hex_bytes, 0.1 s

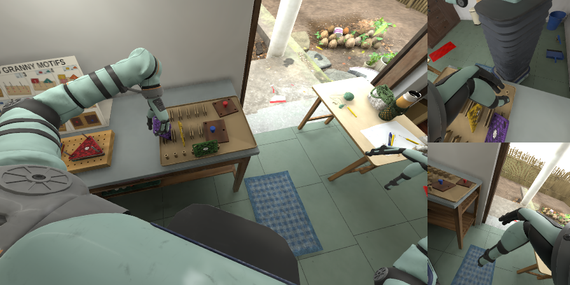R 450 442 176, -42 91 0, 0 0 100, 81, tips 13 -10 103, 18 89 104, 3 90 105. L -220 456 333, -50 84 -22, -79 -33 51, 17, tips 12 -25 104, 18 -54 106, 3 -54 105. Base. Head 20 54. Camera 617, -2 85 52, 100 3 0

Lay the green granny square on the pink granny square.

80080080080080080000080080080080080080080080080079372678582274D922CBE800800800800800800800800800800800800800800
